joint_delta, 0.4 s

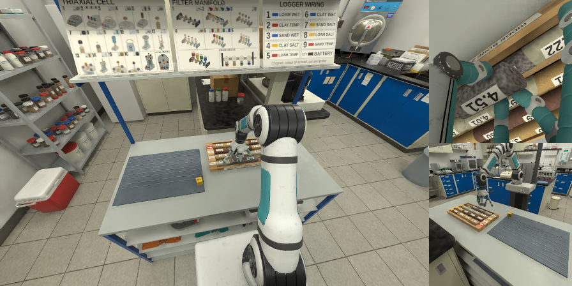R joints 10 32 100 1 45 -9, 614 -89 962, 5 0 -100, 100 -2 5, 31, tips 0 -28 146, 89 -29 145, 12 18 145, -11 18 145, -89 -29 145. Torso joints 711. Base. Camera 25 171 1664, 72 -14 -68, -18 -98 0

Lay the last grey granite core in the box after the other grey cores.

R605555411501535396485t500524486i500500500m498482492r503481490l499500499 B500500500
